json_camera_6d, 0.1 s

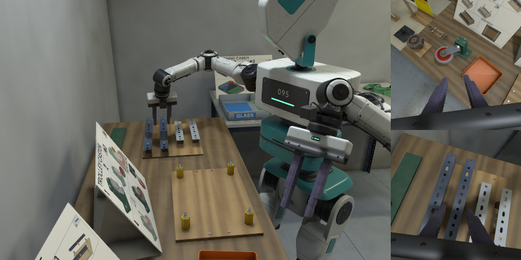R -159 -41 1628, -7 69 72, 97 -11 21, 52. L 220 167 743, -31 95 0, -77 -25 59, 43. Base. Camera 728, -2 -91 -41
{"right": {"position": [-0.159, -0.041, 1.628], "rotation": [-0.223, -0.714, 0.664, 0.972, -0.111, 0.208], "gripper": 0.052}, "left": {"position": [0.220, 0.167, 0.743], "rotation": [-0.561, -0.179, -0.808, -0.769, -0.250, 0.589], "gripper": 0.043}, "base": [0.000, 0.000, 0.000]}

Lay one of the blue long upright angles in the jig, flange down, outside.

{"right": {"position": [-0.156, -0.046, 1.642], "rotation": [-0.104, -0.718, 0.688, 0.994, -0.058, 0.090], "gripper": 0.052}, "left": {"position": [0.220, 0.167, 0.743], "rotation": [-0.560, -0.180, -0.808, -0.769, -0.249, 0.589], "gripper": 0.043}, "base": [0.000, 0.000, 0.000]}
